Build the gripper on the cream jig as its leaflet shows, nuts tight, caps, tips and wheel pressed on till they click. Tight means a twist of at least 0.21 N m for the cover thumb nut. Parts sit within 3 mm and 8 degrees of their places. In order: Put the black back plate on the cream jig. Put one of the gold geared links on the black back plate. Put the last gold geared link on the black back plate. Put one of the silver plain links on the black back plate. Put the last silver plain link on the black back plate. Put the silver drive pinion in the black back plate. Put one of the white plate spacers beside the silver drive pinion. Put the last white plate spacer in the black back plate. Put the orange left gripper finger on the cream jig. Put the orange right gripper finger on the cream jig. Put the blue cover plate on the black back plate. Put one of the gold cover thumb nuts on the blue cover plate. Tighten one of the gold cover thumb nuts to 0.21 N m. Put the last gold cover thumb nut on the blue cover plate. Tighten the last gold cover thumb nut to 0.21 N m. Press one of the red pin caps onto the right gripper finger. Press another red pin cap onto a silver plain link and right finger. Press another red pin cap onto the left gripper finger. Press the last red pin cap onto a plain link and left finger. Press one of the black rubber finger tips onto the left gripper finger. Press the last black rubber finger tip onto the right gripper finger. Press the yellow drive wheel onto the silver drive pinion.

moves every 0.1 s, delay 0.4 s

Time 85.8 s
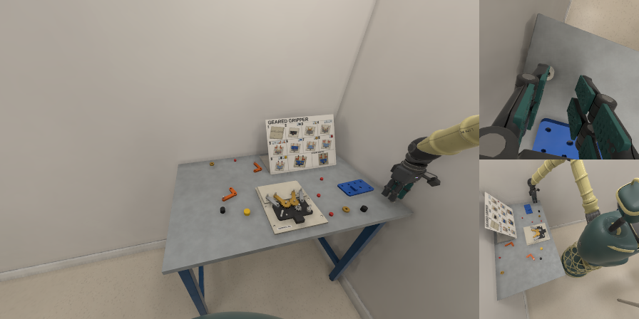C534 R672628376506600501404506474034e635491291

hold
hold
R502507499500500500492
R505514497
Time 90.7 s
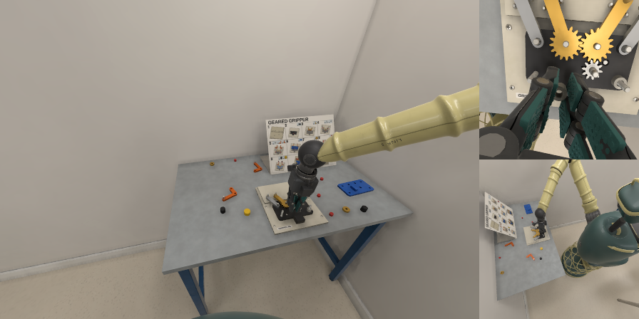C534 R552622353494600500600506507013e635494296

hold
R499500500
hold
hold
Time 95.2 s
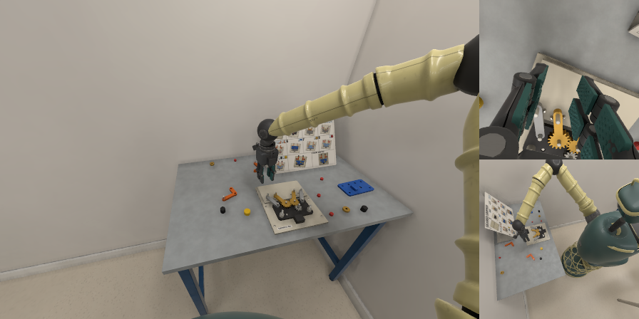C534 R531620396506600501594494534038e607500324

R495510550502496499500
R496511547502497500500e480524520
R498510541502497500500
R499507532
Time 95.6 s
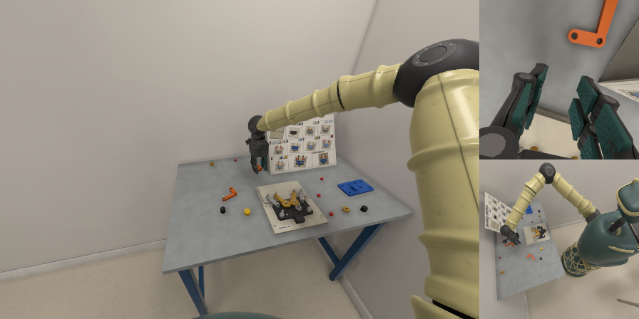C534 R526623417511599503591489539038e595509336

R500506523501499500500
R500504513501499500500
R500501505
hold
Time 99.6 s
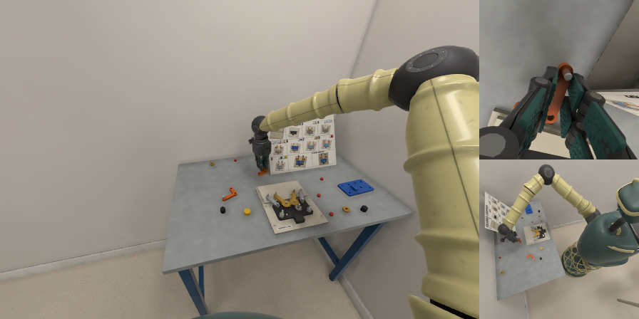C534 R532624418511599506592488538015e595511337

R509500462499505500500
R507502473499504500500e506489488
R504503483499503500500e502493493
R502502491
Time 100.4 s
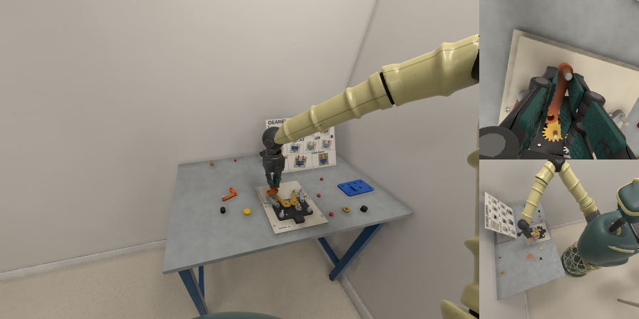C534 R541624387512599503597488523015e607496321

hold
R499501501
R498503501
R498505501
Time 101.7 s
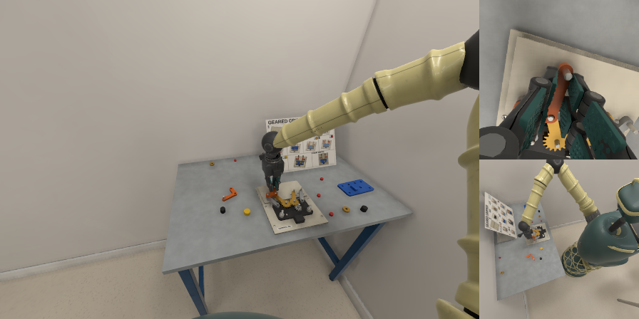C534 R540629387512599503597488523015e606498323

hold
hold
hold
hold
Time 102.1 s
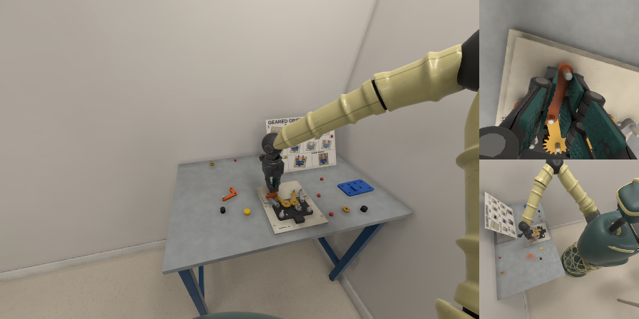C534 R540630387511599503597488523015e606498324

hold
R500492500
R499478500
R495471499500496500500
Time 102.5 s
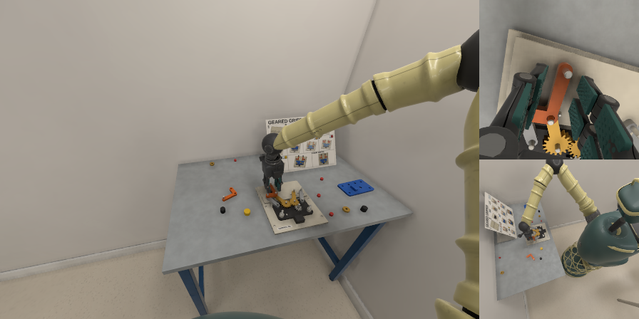C534 R540630387511599503597488523038e606499324

R489475498500489499500
R481485497500480500500
R472492496499470502500
R467497495498464503500
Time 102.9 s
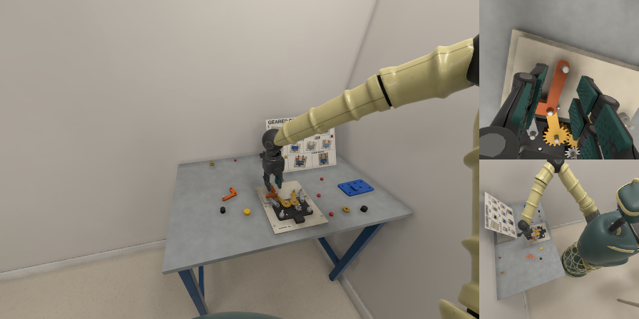C534 R540624387511599503596488524038e607497322

R465503496498462503500
R464507496497462503500
R463508496496462502500
R464508496496461502500
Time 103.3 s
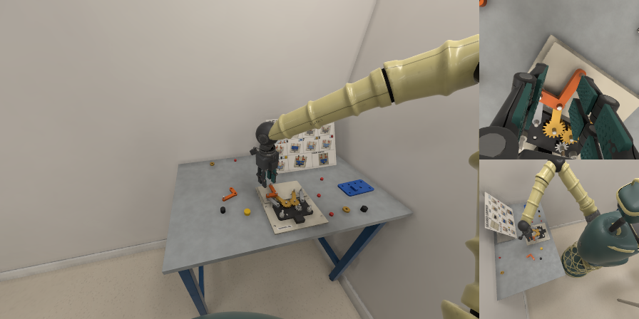C534 R530618385508599506582490556038e608496321

R464509496496461502500
R463511496497462501500
R463512495498462501500
R465511495499463501500e480517518
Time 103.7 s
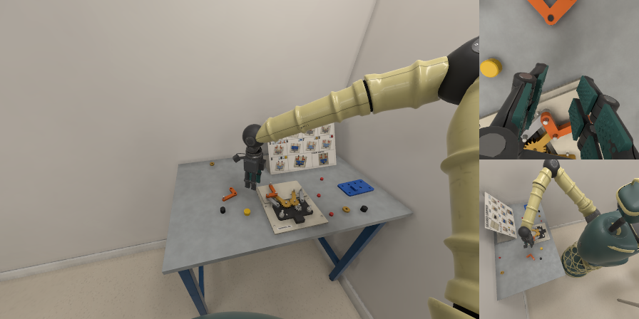C534 R514621383503600504537496593038e607505329

R469511496500467500500e480514515
R475509497501474500500
R483507498500483501500
R491503498500490501500
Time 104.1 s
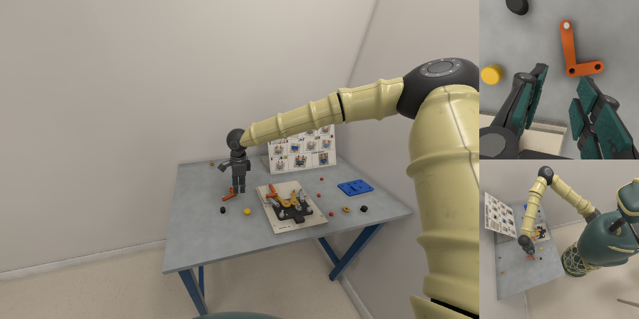C534 R499625381500600500480500598038e600515338

R497501499
hold
hold
hold
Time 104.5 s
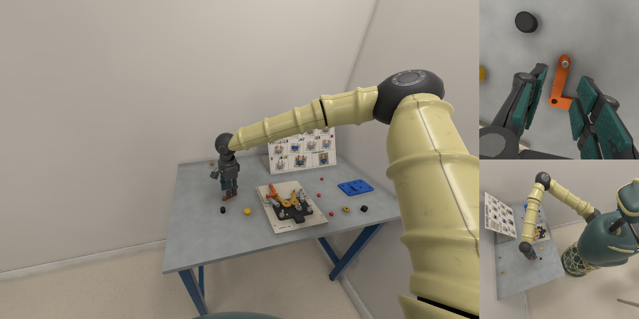C534 R489629380500600500448500585038e593521344

R499509500500500500500
R499516499500499500500
R499517500
R500513500
R500510499
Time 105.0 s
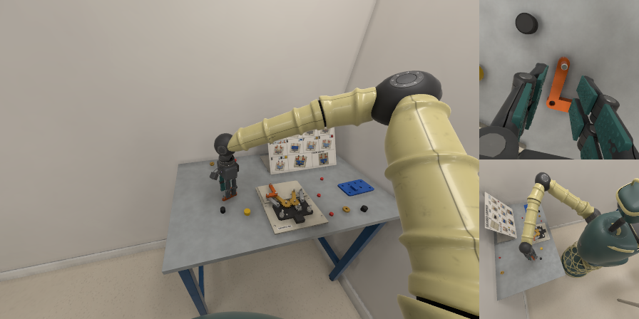C534 R489629380500600500446500584038e593521344

R500507499
hold
hold
hold
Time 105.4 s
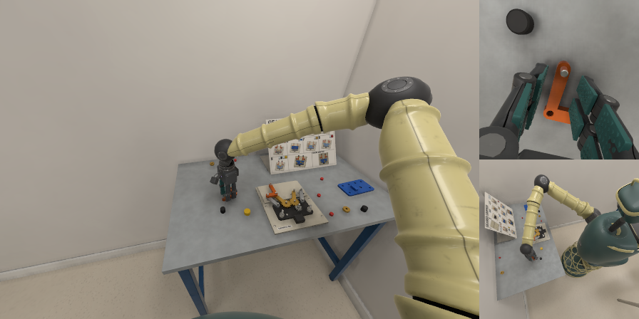C534 R488635380500600500445500584038e591524346

R499500500500500500462
hold
R500500500
hold
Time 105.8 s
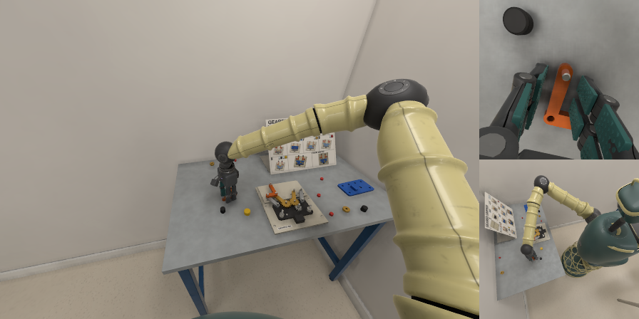C534 R488637380500600500445500584038e591525347

hold
hold
R499498500
R500494500
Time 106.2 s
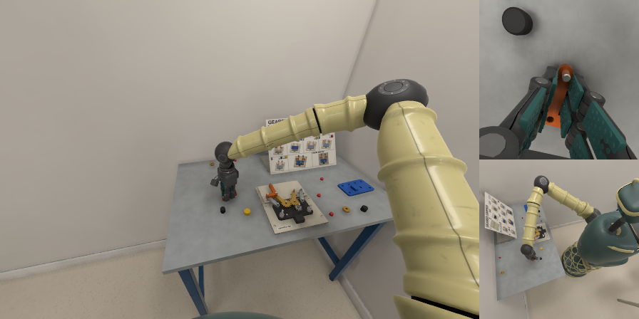C534 R488637380500600500445500584015e591525347

R503488500500502500500
R509482501500507500500
R519477503500514500500
R531476505500522500500
R539477506500529500500
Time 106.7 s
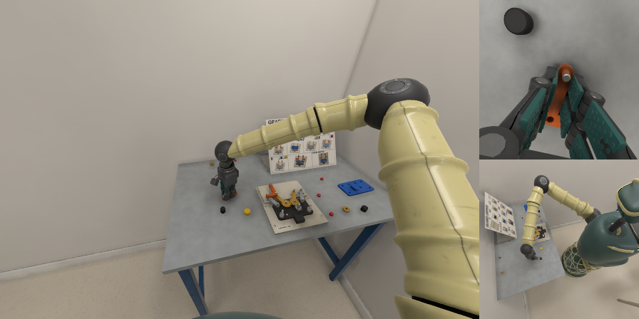C534 R489636380500600500446500584015e591525346

R544478506499532500500
R545480507499533499500
R545480507500534499500e525480474
R546485508500534499500e524482475
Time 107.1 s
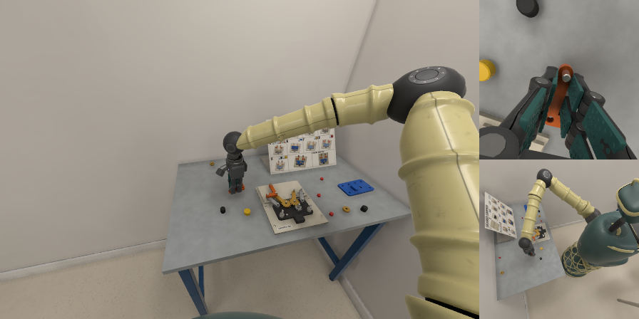C534 R499626382499600501469499595015e599519341

R547492507500535500500e523487477
R548500508500536500500
R549503508499536499500
R548505507499536499500
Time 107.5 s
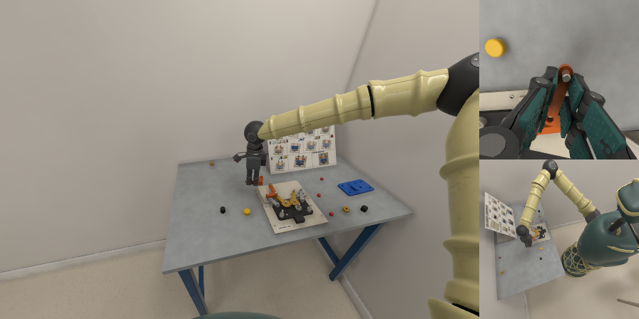C534 R519617385500600500520500598015e612511330

R547507508500536499500
R544510507500533499500
R539512506500529499500
R530511505500522499500
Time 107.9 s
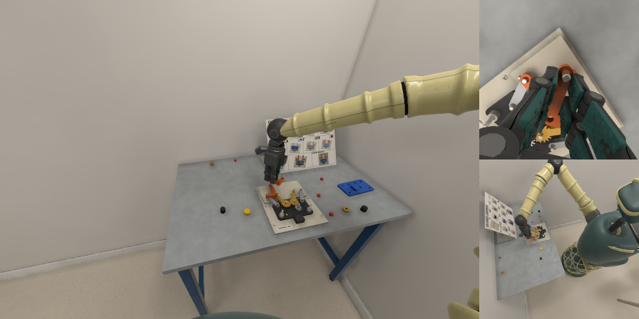C534 R540618389499600500568501573015e623507321

R520508503500515499500
R511505502500509499500
hold
R500500500
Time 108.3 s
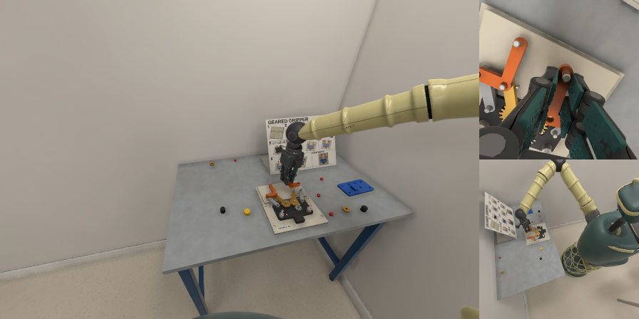C534 R558622392500600500594501534015e630507315

hold
hold
R499501499
R499503499
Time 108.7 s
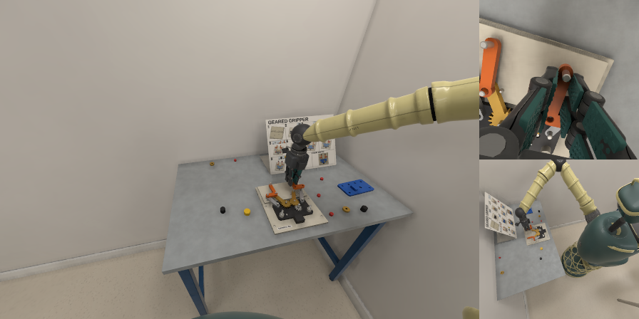C534 R563624393500600500597500523015e631507314

R499505499
R500506500
R500508500
R500509500
R500509499
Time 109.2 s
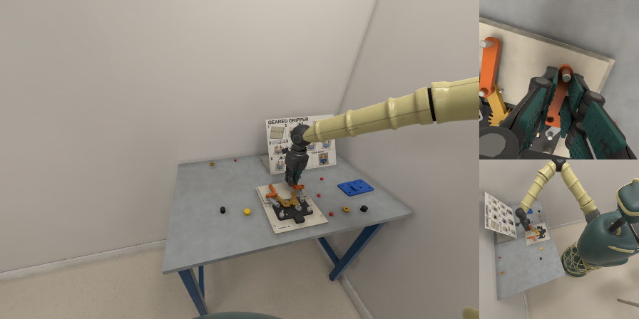C534 R563625392500600500597500523015e631507314

R500508499
hold
hold
hold
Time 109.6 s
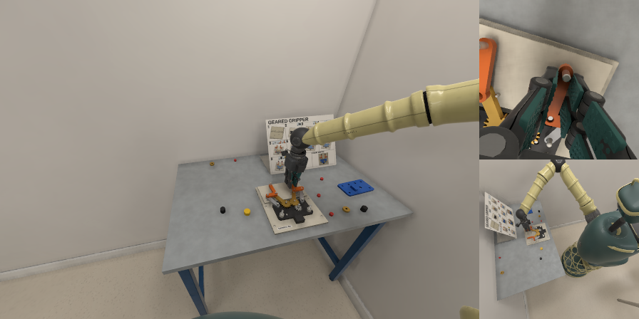C534 R563628392500600500597500523015e631509315

R499500499500500500521
hold
hold
hold
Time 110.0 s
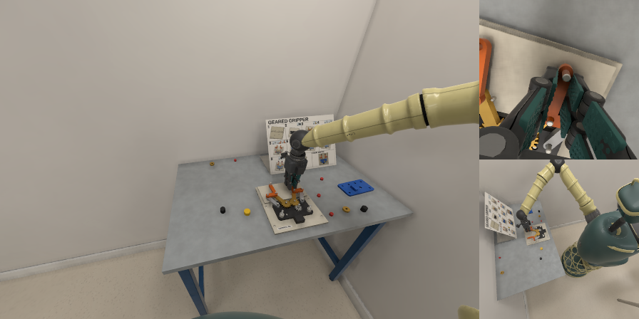C534 R563630392500600500597500523015e631509316

hold
hold
R500496500
R500488500
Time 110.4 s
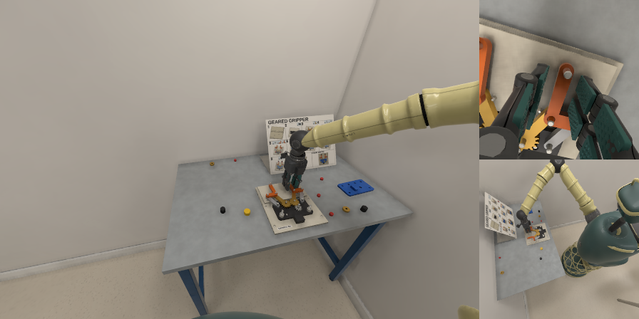C534 R562631392500600500597500523036e631509316

R500482500
R499481500
R503482500
R511480500500499500500
R523482500
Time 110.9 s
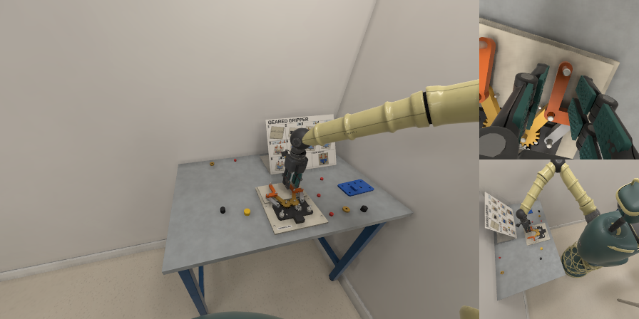C534 R563627392500600500597500523036e631509315

R536488500
R545496501
R549502502500499500500e525510480
R549506501e524511481
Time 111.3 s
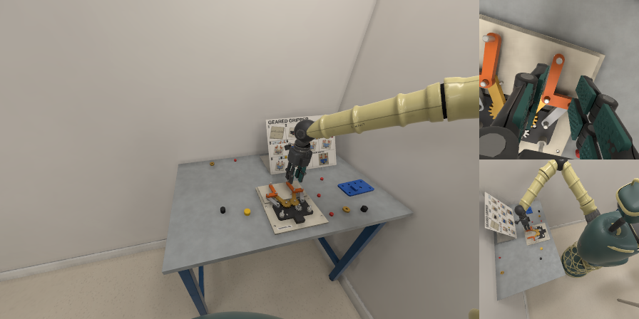C534 R566619392500600500597500524036e634506311

R549507501e523513483
R549507501500499500500e522514483
R549508501e521515483
R549509501500499499500
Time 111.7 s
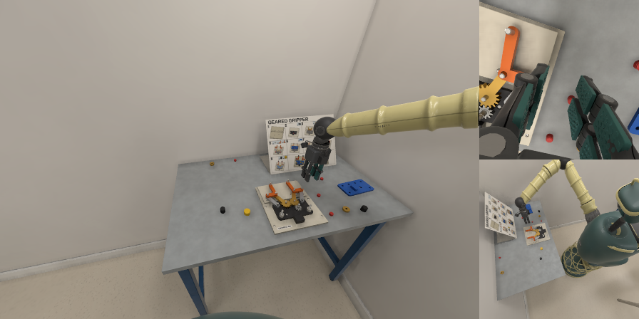C534 R586618393500600500597500525036e644509302

R549509501
R548509501500499499500
R548511500
R546511500
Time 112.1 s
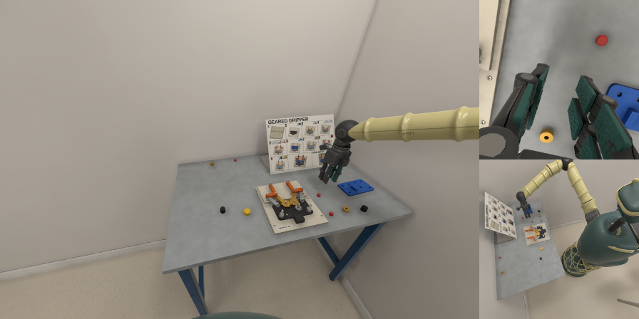C534 R607621394499600500597501526036e654516294

R540510501
R531508501500499499500
R521506500
R512503500
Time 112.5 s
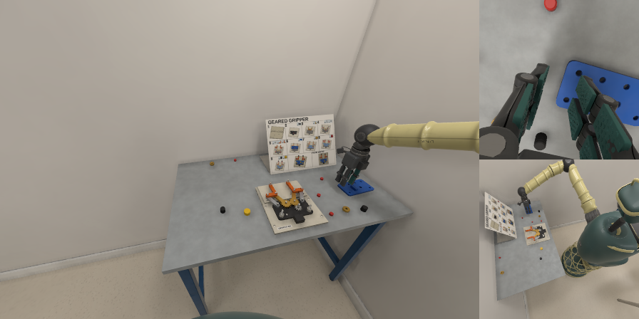C534 R629626394499600500596501527036e662523288

hold
hold
hold
hold
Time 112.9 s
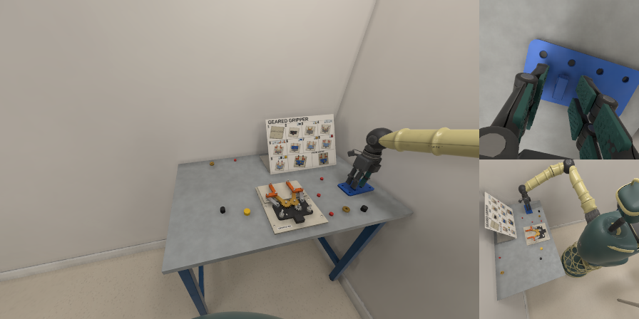C534 R641629395500600500596500528036e666528285

hold
R499499500
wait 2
R498504499
R498510497
R498511498
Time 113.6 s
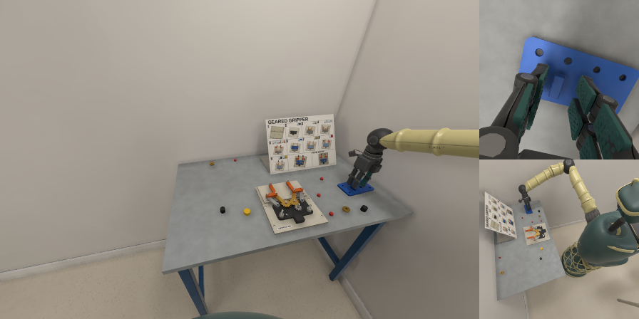C534 R642629395500600500596500528036e667528285

R499509499
R499506500
R499504500
hold
hold
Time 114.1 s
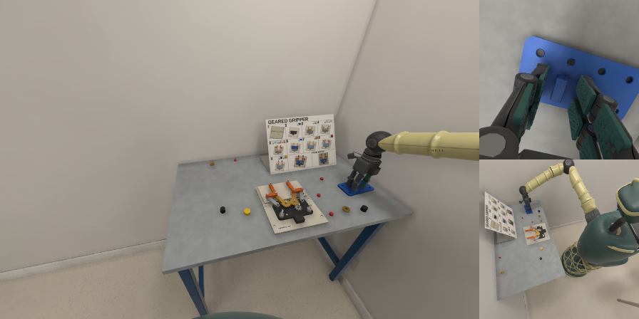C534 R642632394500600500596500528036e667529286

hold
R500499499500500500464
hold
hold
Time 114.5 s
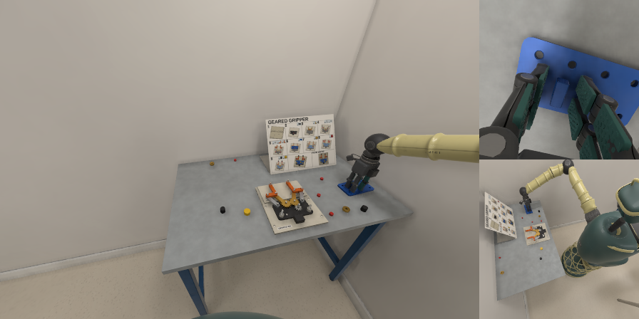C534 R642635394500600500596500528036e667530286

hold
hold
hold
R499498500
R499495500
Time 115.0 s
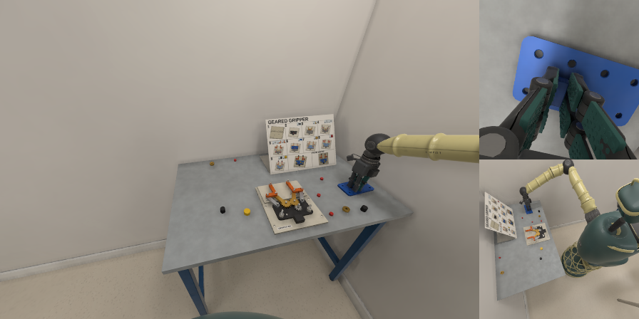C534 R642635394500600500596500528014e667530286

R495489499
R488481496
R477477491500501500500
R464478486
R455482483
R452484481
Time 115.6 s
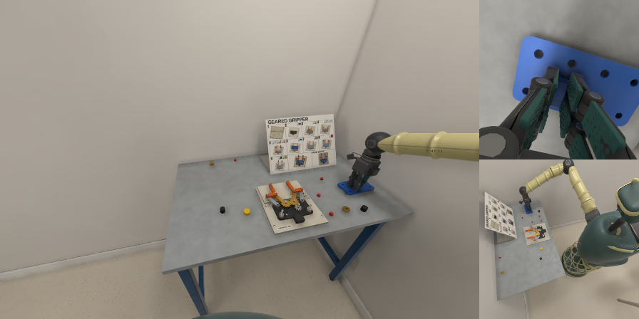C534 R640632394500600500596500528014e667529285

R451485481500501500500
R450486481
R449487481
R449487480
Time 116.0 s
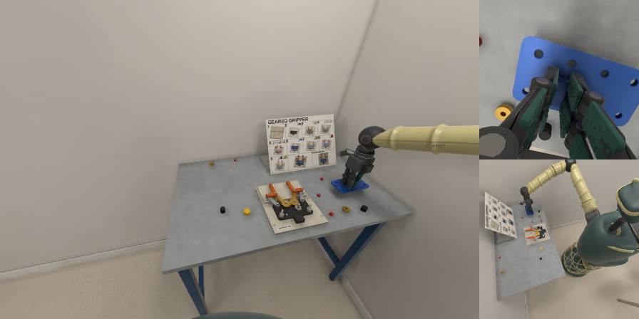C534 R625624387500600500596500527014e665523283

R450488480500501500500
R450489481
R450493481
R449499480499501501500
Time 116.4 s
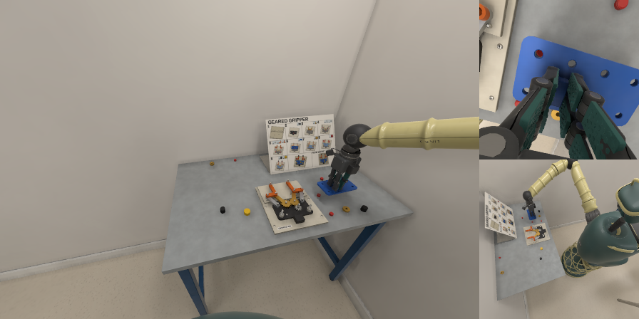C534 R603618379500600500596500526014e661516283

R449503480
R449504480500501500500
R452505482
R457507484
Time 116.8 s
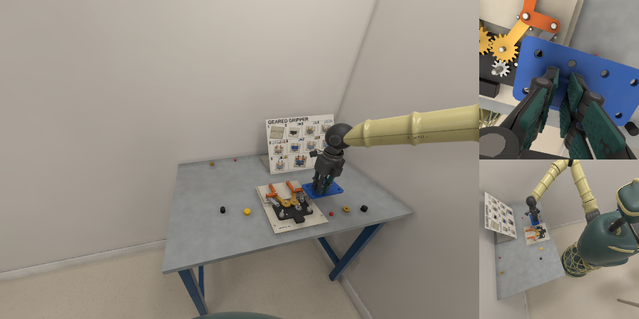C534 R582615370501600500597499525014e654507286

R467507487500500501500
R478506491
R487503495
R494500498
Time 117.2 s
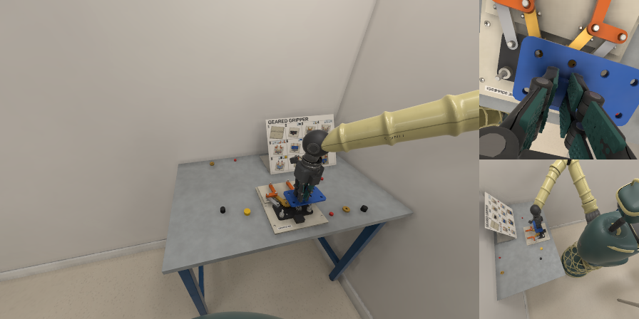C534 R561617362501600500597499524014e643500294

hold
hold
hold
hold
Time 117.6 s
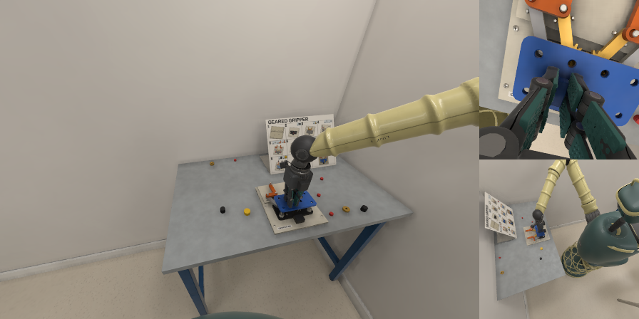C534 R553620358500600500597500524014e636497299

hold
R500500500
hold
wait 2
R500500499500501499500
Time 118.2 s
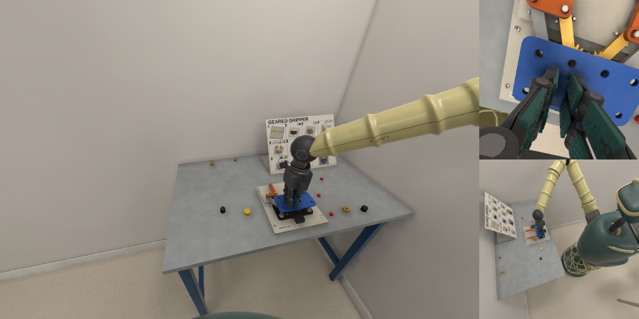C534 R553620358500600500597500524014e636497299

R500502499
R500504500500501500500
R500506500
R500508500
R500510500
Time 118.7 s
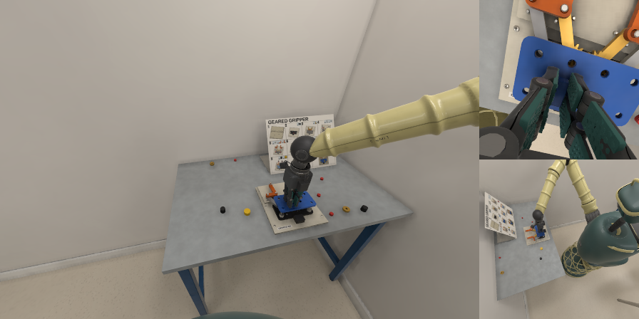C534 R553620358500600500597500523014e635497300

R499510499
R499509499
R500505500
hold
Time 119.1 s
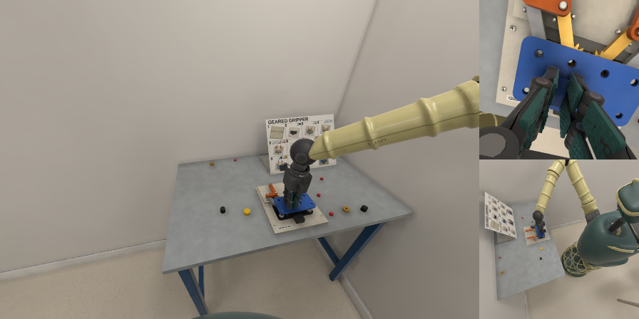C534 R553623358500600500597500522014e635498301

hold
R500500499500500500524
hold
hold
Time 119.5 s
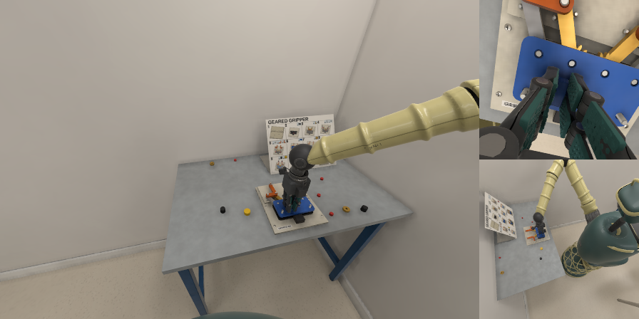C534 R553627358500600500597500523014e634500303

hold
R499499500
R499491500
R499482501500499500500
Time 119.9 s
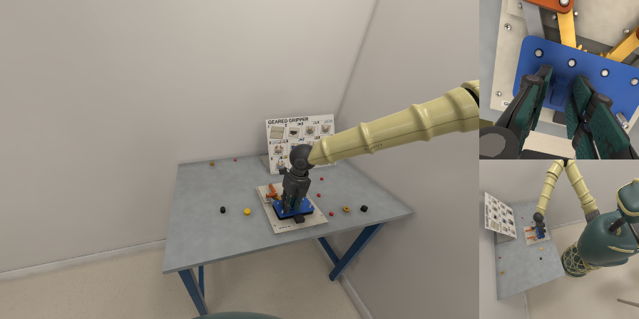C534 R553627358500600500597500523038e635500303

R494478505501495500500
R487480511500488500500
R478486521500478499500
R469492529500471499500
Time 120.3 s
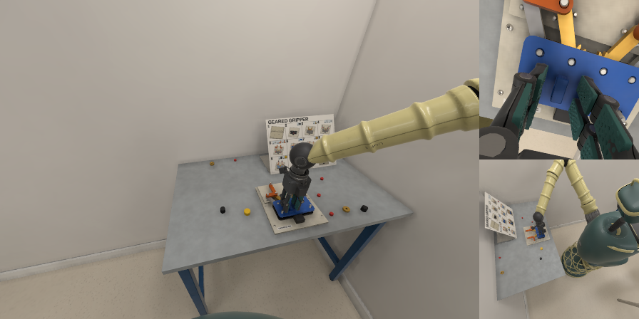C534 R553625358500600500597500523038e635499302

R464497533500466500500
R463501534500464500500
R463504534500464500500
R462505535500464501500
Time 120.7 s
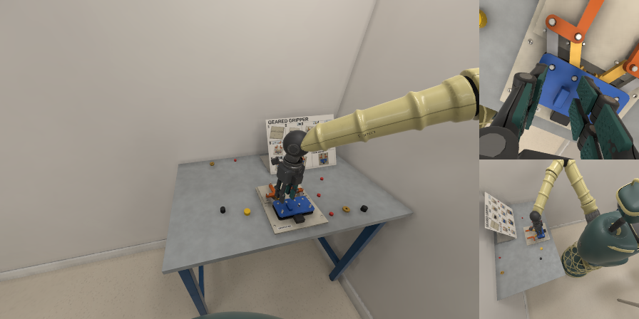C534 R546617365500600500589500546038e633499304

R462504535501463501500
R463504534501463501500
R463504534501464501500
R463505535501464500500
